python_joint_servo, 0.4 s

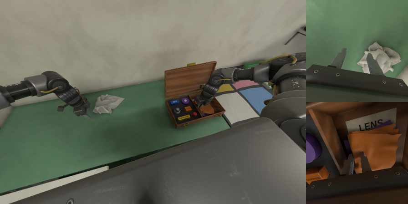R joints 82 63 -122 98 -53 -9 -56, 415 -481 39, 0 0 -100, -1 -100 0, 20. L joints 87 34 -111 87 -67 -1 53, 550 290 106, 0 0 -100, 100 -1 0, 58. Torso joints 825. Base. Camera 119 -21 709, 54 -17 -83, -29 -96 0
right.servo_j([1.439, 1.096, -2.121, 1.716, -0.917, -0.151, -0.974])
right.gripper.move(0.020)
left.servo_j([1.520, 0.590, -1.938, 1.519, -1.169, -0.020, 0.919])
left.gripper.move(0.058)
torso.move(0.825)
base.move(0.000, 0.000, 0.000)

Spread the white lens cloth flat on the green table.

right.servo_j([1.483, 1.118, -2.108, 1.755, -0.969, -0.145, -0.959])
left.servo_j([1.520, 0.591, -1.938, 1.520, -1.169, -0.021, 0.919])
